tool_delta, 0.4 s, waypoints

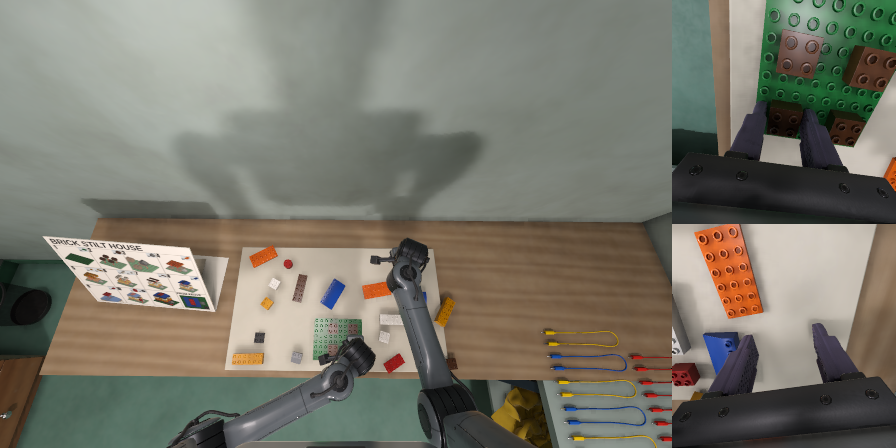R 203 894 191, 0 100 0, -17 0 99, 61. L 53 933 -59, 0 100 0, 3 0 100, 39. Base. Head 0 68. Camera 1765, 0 93 37, 100 0 0

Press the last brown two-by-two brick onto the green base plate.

R500500500500500499500 L500500480500500500475 B500500501 E500500
